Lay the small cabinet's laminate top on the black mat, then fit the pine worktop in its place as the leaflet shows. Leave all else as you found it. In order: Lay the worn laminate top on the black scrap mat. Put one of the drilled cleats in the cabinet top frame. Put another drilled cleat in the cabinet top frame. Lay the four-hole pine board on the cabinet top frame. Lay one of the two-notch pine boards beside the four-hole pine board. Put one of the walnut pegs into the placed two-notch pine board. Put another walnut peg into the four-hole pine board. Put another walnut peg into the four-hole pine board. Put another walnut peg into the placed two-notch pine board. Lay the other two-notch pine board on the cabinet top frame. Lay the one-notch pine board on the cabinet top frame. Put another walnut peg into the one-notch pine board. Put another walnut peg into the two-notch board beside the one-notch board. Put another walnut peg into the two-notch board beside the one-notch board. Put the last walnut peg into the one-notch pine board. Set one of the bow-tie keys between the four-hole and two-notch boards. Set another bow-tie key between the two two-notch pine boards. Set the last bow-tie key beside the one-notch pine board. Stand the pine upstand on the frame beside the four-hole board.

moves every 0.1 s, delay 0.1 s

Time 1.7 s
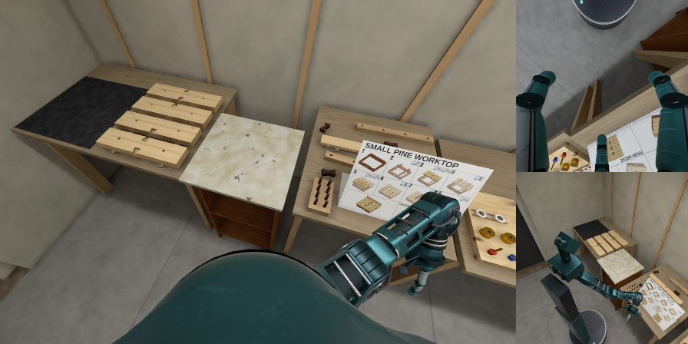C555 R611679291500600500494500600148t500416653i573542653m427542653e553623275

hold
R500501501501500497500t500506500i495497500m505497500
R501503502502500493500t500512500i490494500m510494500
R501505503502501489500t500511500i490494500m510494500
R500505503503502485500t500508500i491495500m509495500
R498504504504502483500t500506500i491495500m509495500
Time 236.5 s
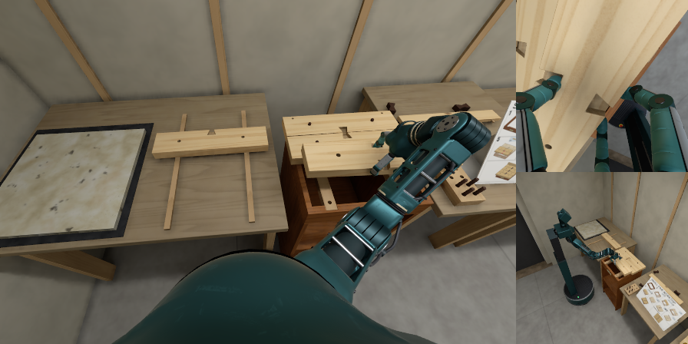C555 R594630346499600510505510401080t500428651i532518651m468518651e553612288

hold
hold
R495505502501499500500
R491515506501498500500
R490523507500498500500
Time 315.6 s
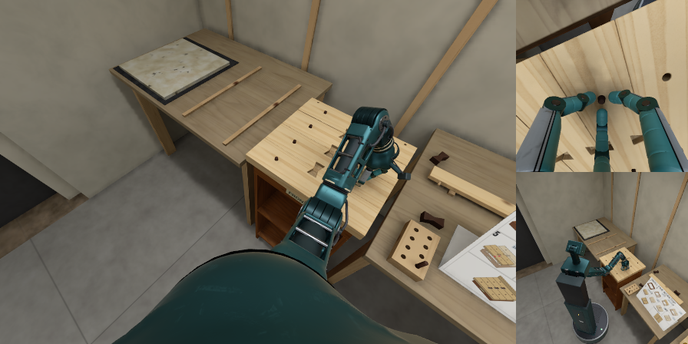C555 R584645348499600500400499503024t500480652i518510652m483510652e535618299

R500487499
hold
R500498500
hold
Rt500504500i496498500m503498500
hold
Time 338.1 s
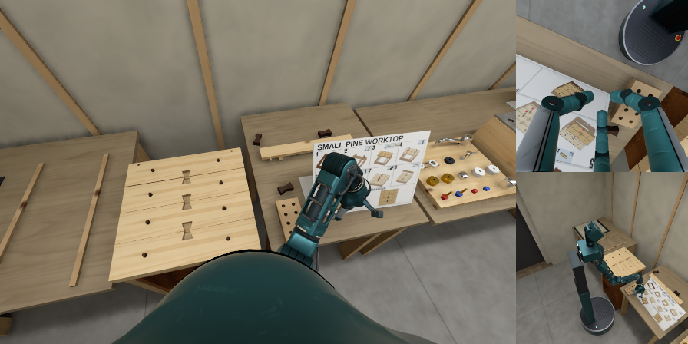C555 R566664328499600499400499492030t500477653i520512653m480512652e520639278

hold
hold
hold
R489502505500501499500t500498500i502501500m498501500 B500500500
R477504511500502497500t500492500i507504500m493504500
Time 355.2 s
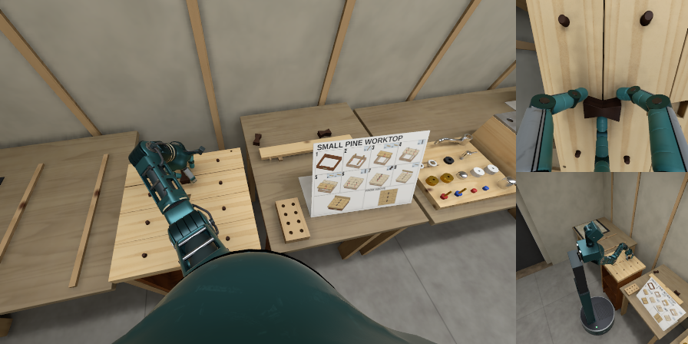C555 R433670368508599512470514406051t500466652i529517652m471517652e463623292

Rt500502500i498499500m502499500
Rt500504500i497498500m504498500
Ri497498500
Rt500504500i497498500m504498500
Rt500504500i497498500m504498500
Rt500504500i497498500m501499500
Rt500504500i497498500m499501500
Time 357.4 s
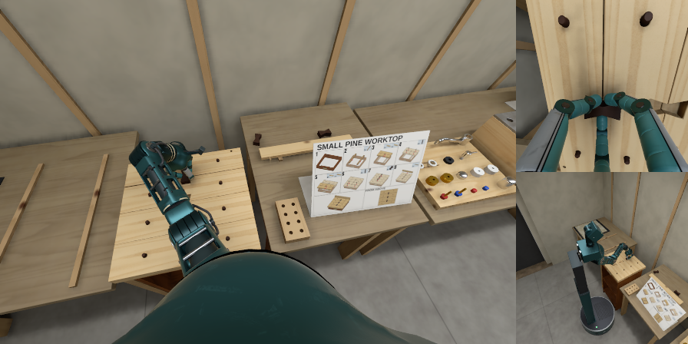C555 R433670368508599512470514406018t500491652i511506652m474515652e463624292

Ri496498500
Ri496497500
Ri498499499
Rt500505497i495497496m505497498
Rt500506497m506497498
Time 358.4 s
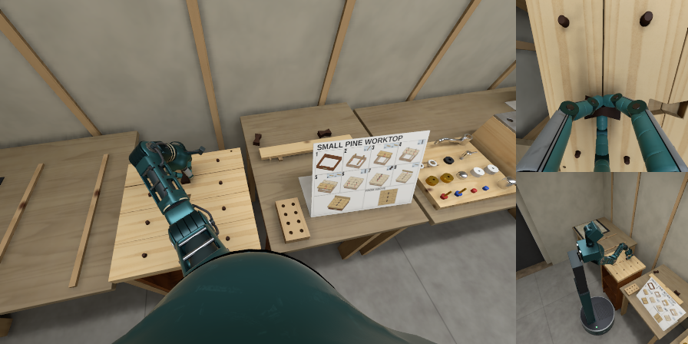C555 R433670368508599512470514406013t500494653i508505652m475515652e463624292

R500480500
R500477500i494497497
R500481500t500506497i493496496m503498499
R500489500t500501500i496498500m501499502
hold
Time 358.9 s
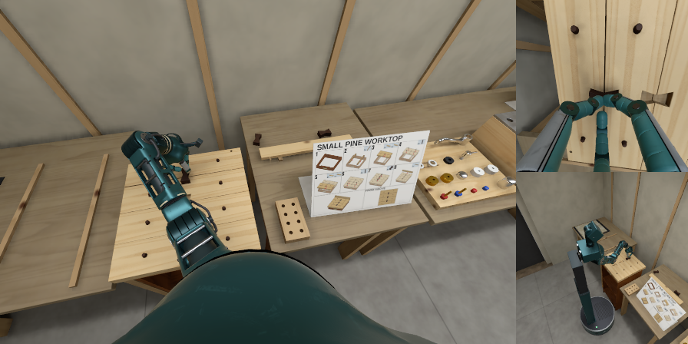C555 R433660368508599512470514406008t500495653i508505652m480512650e462622293

R500501500m501499502
R500502500m504498500
Rm505497500
Rm505497500
Rm504497500
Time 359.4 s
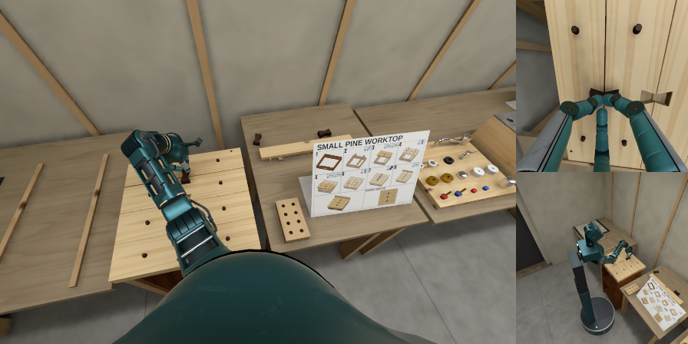C555 R433660368508599512470514406006t500493654i508504654m484509653e462622293

Rm505497500
R498502500499500501500m505497500
R496505500496500502500m505497500
R495507500495500503500m505497500
R494507500494500504500m505497500
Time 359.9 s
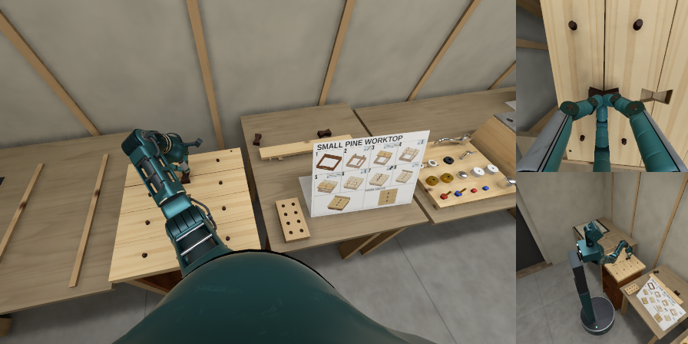C555 R432662368506599509470510405001t500493654i508504654m490506653e461621294

R494507501494500504500m504498499
R495506500495500504500t500506497i493496496m505497497
R496507499497500503500t500505497
R498507500
R500507500t500505497m505497497
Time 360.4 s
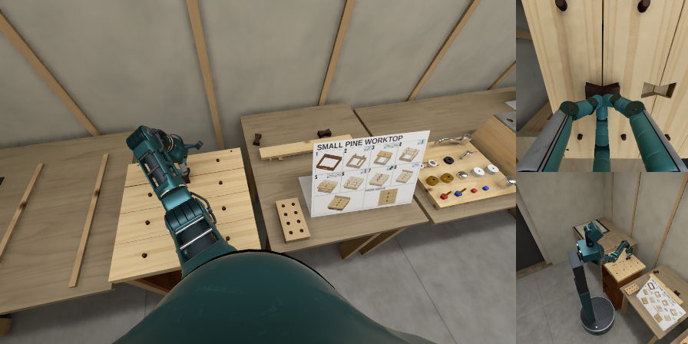C555 R429666367500600500469500405000t500493653i507504654m492504653e461618297

R500507500
R500507500
R500507500t500505497
R500506500
R500505500t500504497
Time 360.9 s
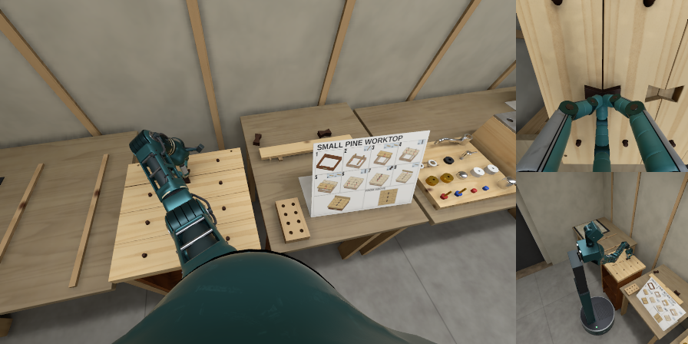C555 R429670368500600500469500405000t500493653i507504653m493504653e461618297

Ri494497497
hold
Ri495497497
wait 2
R500503500t500504498
R500505500
R500506500
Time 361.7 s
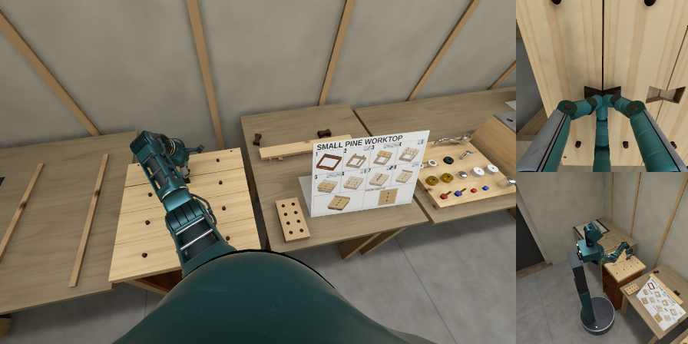C555 R429670368500600501469501405000t500493652i507504653m493504653e461618297

R500506500499500500500t500509495i489494493m510494493
R500507500t500519489i478487484m521488484
Rt500526482i469482473m530483474
Rt500526483
hold
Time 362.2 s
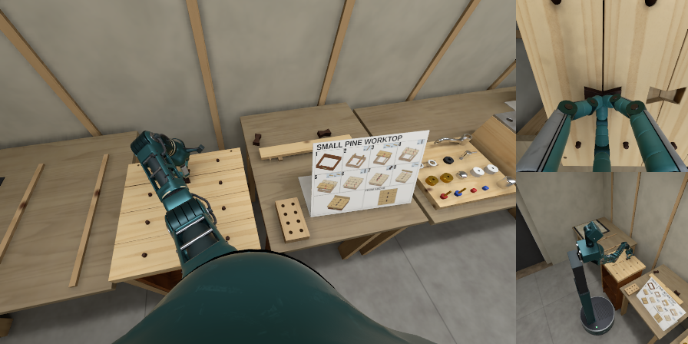C555 R429670368500600501469501405000t500494652i506503652m494503651e461618298

Rt500525484i470482474
R500500499t500521487i474485479m524486480
R500491499t500509494i486492490m513493491
R501477502500499500500t500496499i501501499m498501499
R503465504501497499500t500487501i511506501m489506501
R513469511502494498500t500482501i515509501m485509501
R527483522504491496500t500480501i518510501m482510501
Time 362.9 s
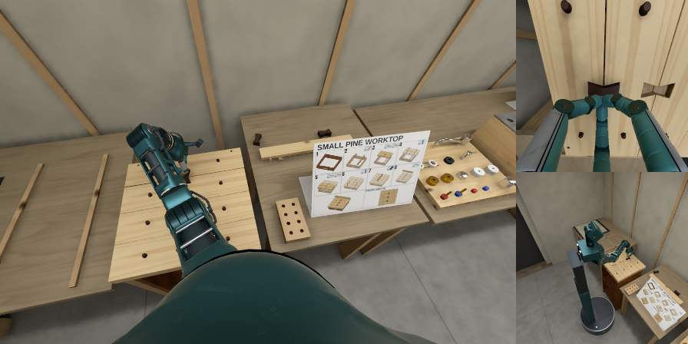C555 R429662368500600501471501404004t500489652i508505651m491505651e461617298

R535494531505489496500t500485500i515509500m485508501
R537500533504489496500t500491500
R537503532504490496500i505503500
R537503531505491497500
R535503529506491497500
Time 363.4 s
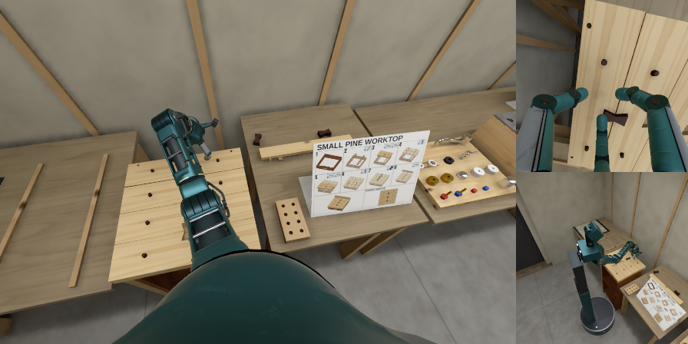C555 R447658384507599509490509401049t500467653i528516652m472516653e470617303

R531503525505492497500
R523503519504494498500
R515501513503496499500
R509500507
R504500503501499500500
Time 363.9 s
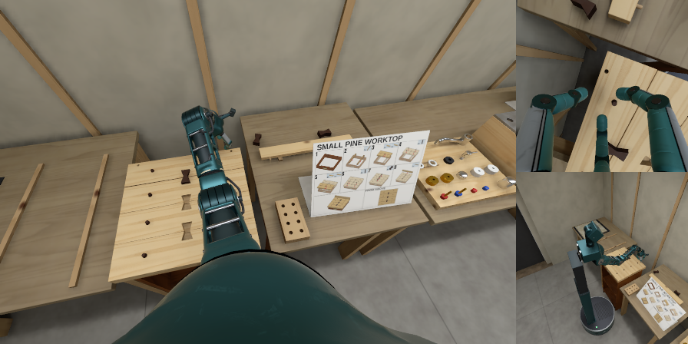C555 R462659396510598517504517402050t500466653i529517652m471517653e478616307

R502500501
hold
hold
hold
R500497500
R500490500e500491500
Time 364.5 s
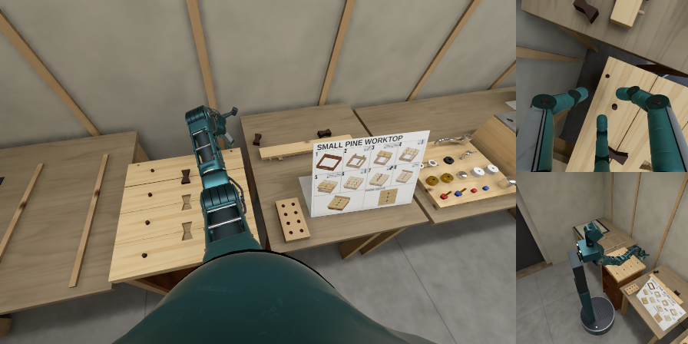C555 R463659397509598518504518402050t500466653i529517652m471517653e479616307

R500483500e500482500
R500480500e500478500
R500484500e500481500
R500490500e500489500
hold
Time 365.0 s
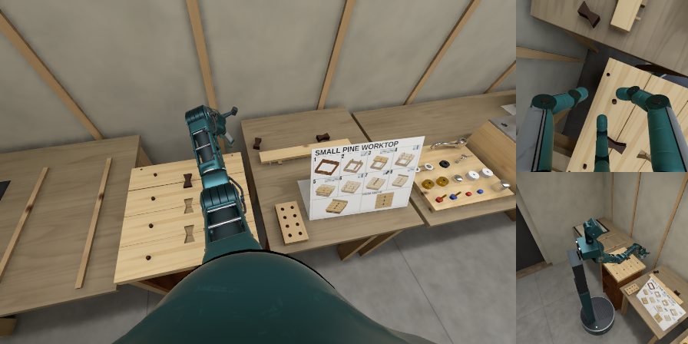C555 R463659397509598518504518402050t500466653i529517652m471517653e479616308

hold
hold
hold
B499500499
B494500494
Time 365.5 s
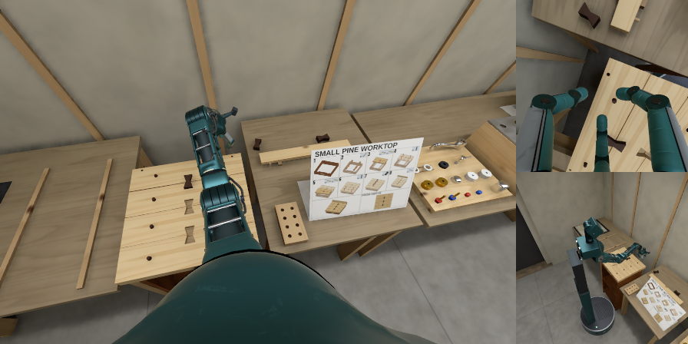C555 R463659397509598518504518402050t500466653i529517652m471517653e479616307

B484500484
B472501473
R502497496 B462501463
R503496495 B453502456
B446502449
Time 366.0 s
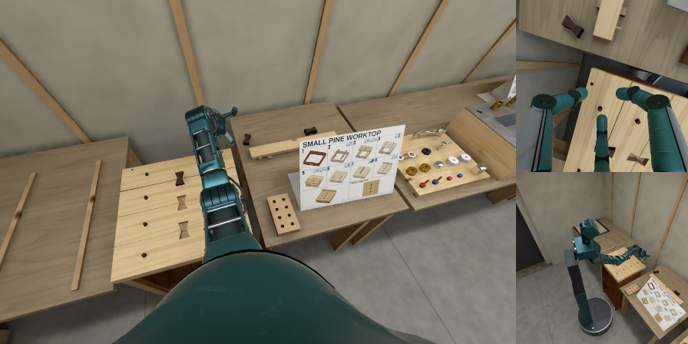C555 R463659397510598518504517402050t500466653i529517652m471517653e479616306

R501499499 B440503443
B436504439
B434504437
B434504438
B436504440
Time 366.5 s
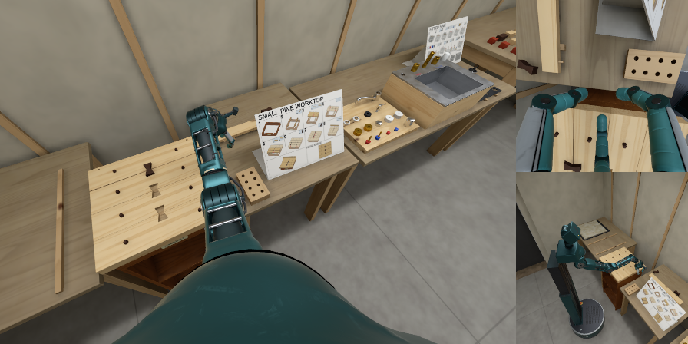C555 R463659397509598518504518402050t500466653i529517652m471517653e479616307

B439503443
B445503449
B452502455
R499502502 B461502463
R498502502 B471501472
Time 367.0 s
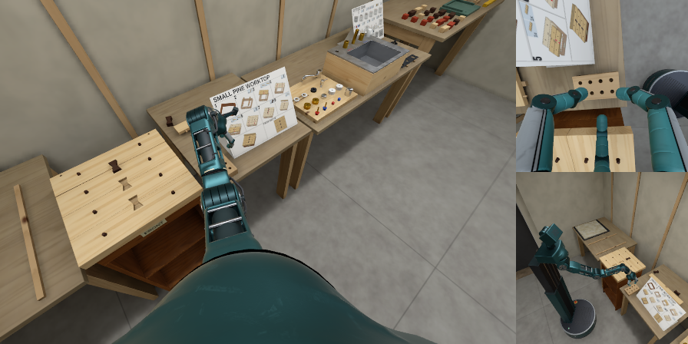C555 R463658398509598518504518402050t500466653i529517652m471517653e479616308

B481501483
R497502503 B492501493
R498502502 B502501497
B510501495
B517500490
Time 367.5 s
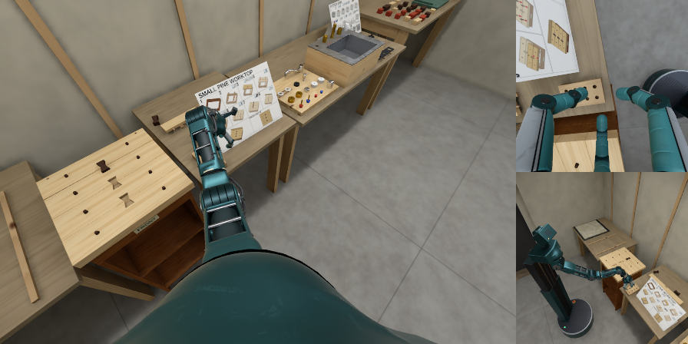C555 R463658398509598519504518402050t500466653i529517652m471517653e478616309

B525500485
B532500482
B538500479
R501501502 B544499476
B550499473
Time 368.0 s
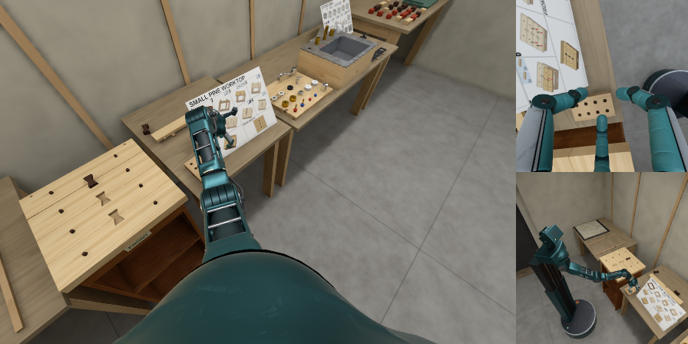C555 R463659398509598518504518402050t500466653i529517652m471517653e478616308

R501501502 B555499472
B559498470
B563498468
B566498468
B569498467
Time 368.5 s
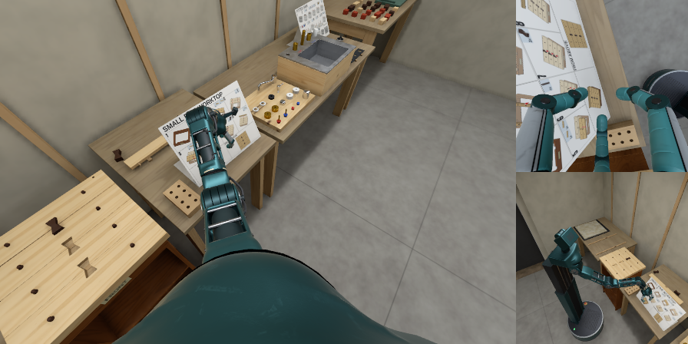C555 R463659398510598518504518402050t500466653i529517652m471517653e479616308

B571497465
B572497465
B572497467
B571497468
B569497468
